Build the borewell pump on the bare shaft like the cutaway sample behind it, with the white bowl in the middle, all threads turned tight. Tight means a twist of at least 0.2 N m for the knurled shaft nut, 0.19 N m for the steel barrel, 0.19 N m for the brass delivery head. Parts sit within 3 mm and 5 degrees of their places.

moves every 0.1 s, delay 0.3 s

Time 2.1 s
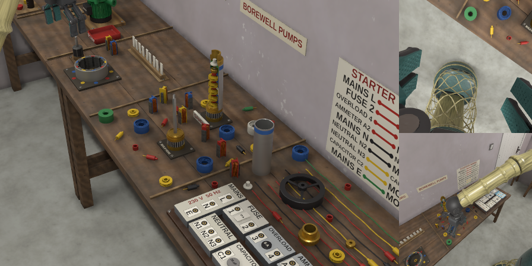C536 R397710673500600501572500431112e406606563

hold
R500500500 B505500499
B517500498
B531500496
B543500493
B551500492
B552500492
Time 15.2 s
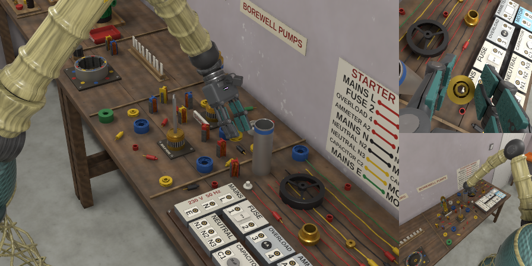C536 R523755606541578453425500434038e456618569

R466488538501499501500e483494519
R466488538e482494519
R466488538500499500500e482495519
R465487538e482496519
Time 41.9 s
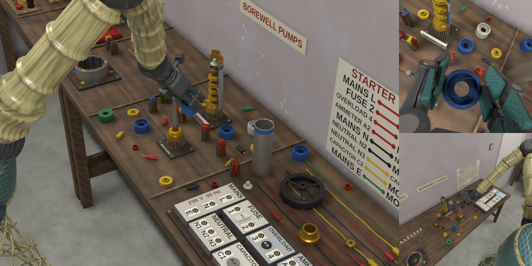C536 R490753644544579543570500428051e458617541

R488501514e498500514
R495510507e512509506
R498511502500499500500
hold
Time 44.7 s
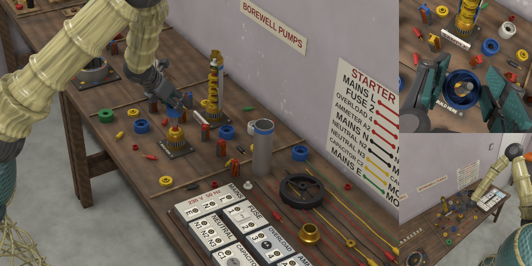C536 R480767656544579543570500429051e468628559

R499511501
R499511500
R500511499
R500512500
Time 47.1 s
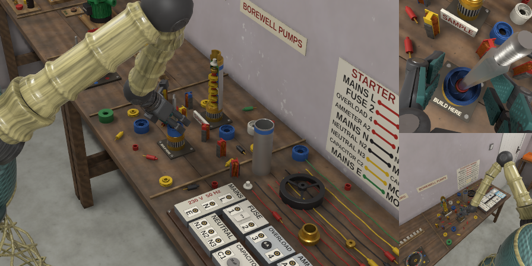C536 R479785655544579543570500429066e480643563

R491459492e466461479
R496455497e458456482
R499451500
R499450501
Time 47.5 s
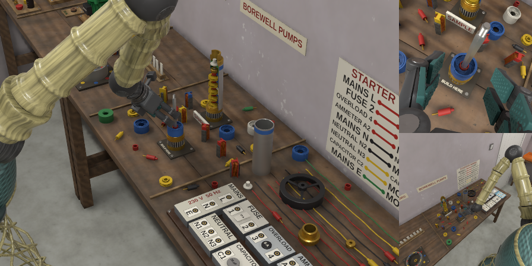C536 R470770646544578544570500429066e471630553

R500451501
R501452500e437459491
R500454501e434463496
R499458501e449475490
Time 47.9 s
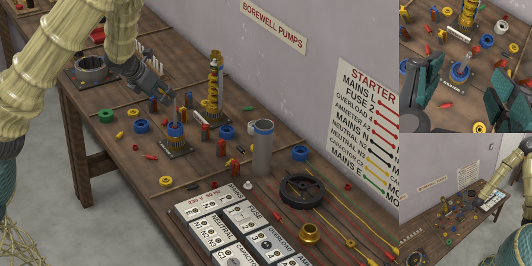C536 R469750645544579544570500429066e452612544

R500467501e486495474
R502477500e517511466
R503488499e521514473
Re511508488
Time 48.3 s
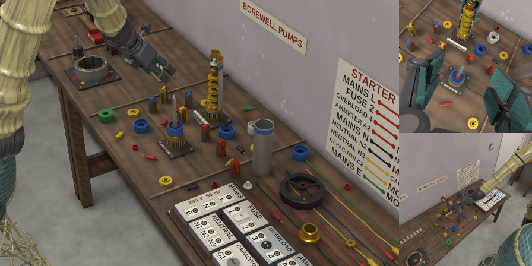C536 R468729646544579544570500429066e427597540

hold
R498499501
hold
hold
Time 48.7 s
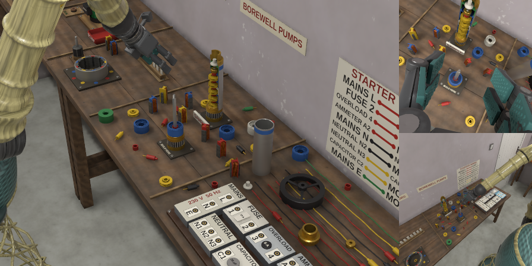C536 R469723645544579544570501429066e432601529

hold
hold
R498500502
hold
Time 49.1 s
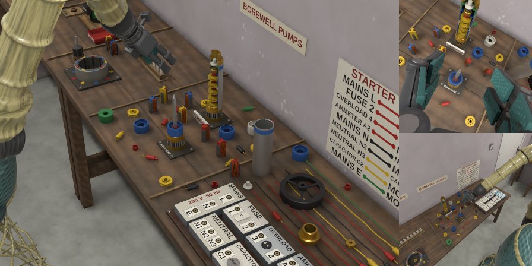C536 R469723645544579544570500429066e432601529

hold
hold
hold
hold
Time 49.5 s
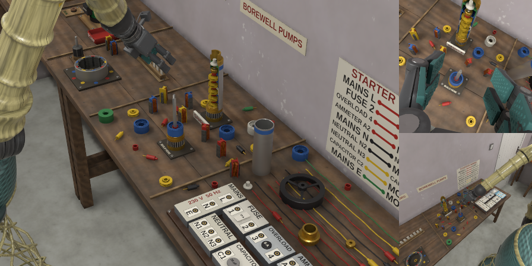C536 R469723646544579543570500429066e432601529

R500500501499500500500e503501501
R500500501498499499500e505502500
R501501501498498499500e506503499
R501501501497497499500e507504499
R501501502497496499500e509505498
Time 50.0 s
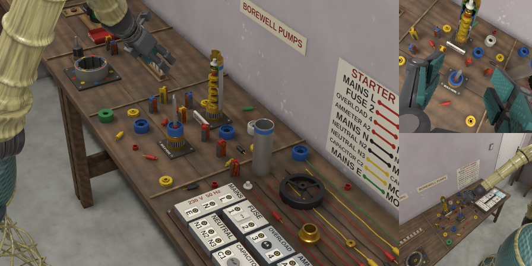C536 R469723646544579543570500429066e433601529

R501501502496495499500e511506498
R502502502495495499500e513508498
R502503502495494499500e515509498
R502504501494493499500e516510497
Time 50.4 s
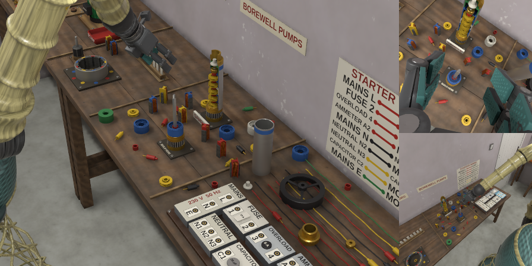C536 R469724646543580542574495433066e436603529

R502503501493492499500e517511496
R502504501493491499500e518513496
R502504501493490500500e519514495
R502504500492490500500e520515495
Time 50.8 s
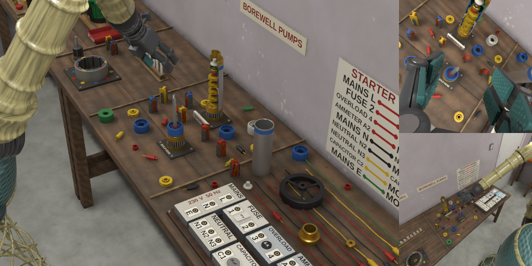C536 R470725647540583538580488441066e442607528

R501504499492489500500e521516494
R501505499492488501500e521517494
R501505498491487502500e521519494
R500504497491486502500e521520493
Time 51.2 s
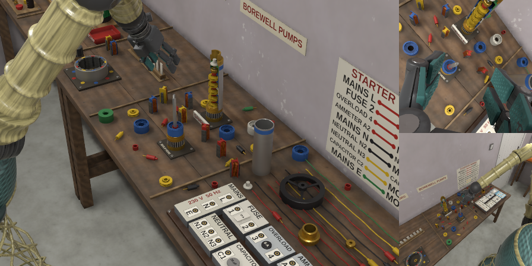C536 R471727647535587534588482456066e450613526

R499504497492484503500e521521492
R499504496492484504500e521521492
R499504495492483504500e520522492
R498504494493482505500e519523491
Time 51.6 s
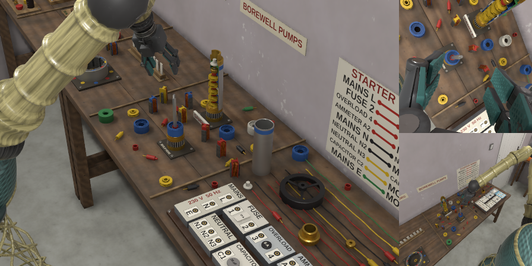C536 R471729646526592529595480477066e459621523

R498503494494482506500e519524490
R497502493495481507500e518525490
R497502493496480507500e517525490
R497500492497480507500e516525490
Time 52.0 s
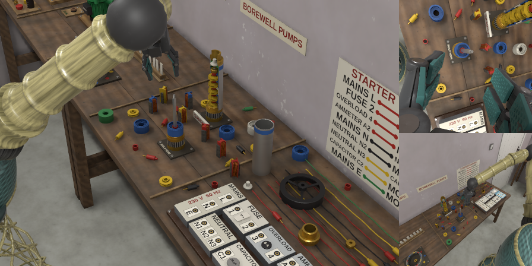C536 R471730644514596524599485502066e468630519

R497500491498480508500
R498499491499480509500
R497498491500480509500
R498497491501481509500
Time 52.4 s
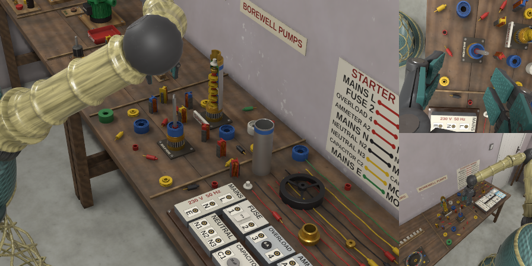C536 R469731640496598519594497535066e476641514

R498496491502481509500
R498495490504481508500
R498495490505482508500
R498495490505483508500
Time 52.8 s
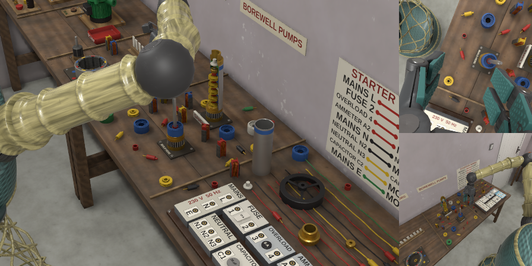C536 R469730636477596516578509561066e481652509

R499494490505484508500
R500494491506485508500
R500494491506487507500
R500494491506488507500
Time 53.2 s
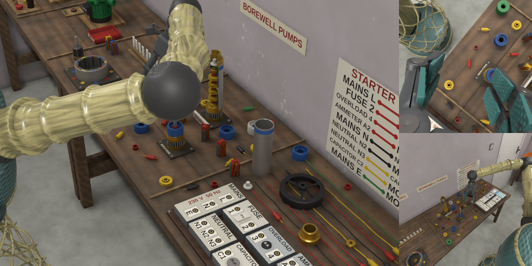C536 R468728631462591515558511581066e484661504

R500494492506489506500
R500495493506490505500
R500496494505491505500
R501496495505493504500
